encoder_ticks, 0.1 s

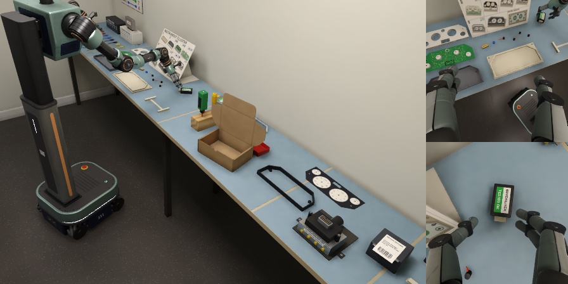R joints 38 0 52 -21 -70 139, 688 -320 888, 34 -34 -88, -71 -70 0, 66, tips 0 -42 146, 12 41 147, -12 41 147. L joints 16 28 125 50 -98 77, 517 222 1118, 47 -40 -79, -64 -77 0, 126, tips 0 75 145, 12 -74 147, -12 -74 147. Torso joints 812. Base. Camera -931 -1708 1924, 68 45 -58, 59 -81 6
2477,2052,2641,1811,1255,3629,66,0,-42,146,12,41,147,-12,41,147,2228,2362,3470,2621,927,2929,126,0,75,145,12,-74,147,-12,-74,147,812,0,0,2048

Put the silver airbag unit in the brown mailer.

2552,2074,2572,1803,1233,3676,66,0,-43,146,12,41,147,-12,41,147,2228,2361,3469,2620,927,2929,126,0,75,145,12,-74,147,-12,-74,147,812,0,0,2048
